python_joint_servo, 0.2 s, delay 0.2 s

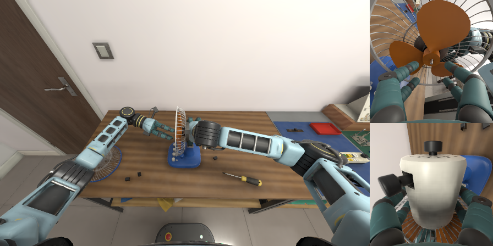R joints 61 33 -76 121 -151 86 79, 498 -34 235, 65 14 -75, -76 1 -66, 81, tips 19 -46 131, 19 51 131, -19 51 131, -19 -47 131. L joints 42 26 -37 64 118 -90 53, 491 65 222, -30 -92 -24, -64 0 77, 48, tips 18 32 131, 19 -32 131, -19 -32 131, -19 32 132. Torso joints 781. Base. Head 0 47. Camera 136 2 680, 68 0 -73, 0 -100 0
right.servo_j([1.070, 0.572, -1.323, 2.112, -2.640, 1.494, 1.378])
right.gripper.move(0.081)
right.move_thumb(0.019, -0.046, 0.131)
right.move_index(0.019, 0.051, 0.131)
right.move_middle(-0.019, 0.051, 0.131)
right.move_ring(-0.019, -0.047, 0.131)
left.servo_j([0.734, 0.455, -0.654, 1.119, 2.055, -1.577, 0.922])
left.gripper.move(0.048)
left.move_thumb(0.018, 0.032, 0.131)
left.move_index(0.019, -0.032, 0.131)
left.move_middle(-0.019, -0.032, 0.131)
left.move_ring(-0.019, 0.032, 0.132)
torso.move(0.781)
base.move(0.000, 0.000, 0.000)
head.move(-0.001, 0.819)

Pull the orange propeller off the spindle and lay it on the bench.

right.servo_j([1.072, 0.575, -1.319, 2.120, -2.634, 1.500, 1.377])
right.gripper.move(0.066)
right.move_thumb(0.019, -0.007, 0.124)
right.move_index(0.018, -0.012, 0.112)
right.move_middle(-0.020, -0.009, 0.114)
right.move_ring(-0.020, 0.011, 0.112)
left.servo_j([0.734, 0.418, -0.667, 1.130, 2.035, -1.540, 0.942])
left.move_thumb(0.018, 0.033, 0.131)
left.move_ring(-0.019, 0.033, 0.132)
